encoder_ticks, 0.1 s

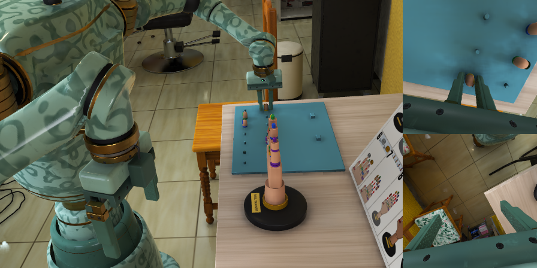R joints 93 69 -64 111 149 -141 97, 440 -363 1045, 0 0 -100, 0 100 0, 110. L joints 77 78 -95 94 -118 72 -76, 422 487 773, 2 0 -100, -96 -27 -2, 21. Torso joints 280. Base. Camera 741 -744 1463, -36 77 -52, 93 36 -11
3108,2831,1319,3308,3747,447,3148,110,2919,2932,962,3119,704,2865,1189,21,280,0,0,2048

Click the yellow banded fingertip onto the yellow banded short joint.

3108,2831,1319,3308,3747,447,3148,110,2919,2933,962,3120,705,2863,1189,0,280,0,0,2048
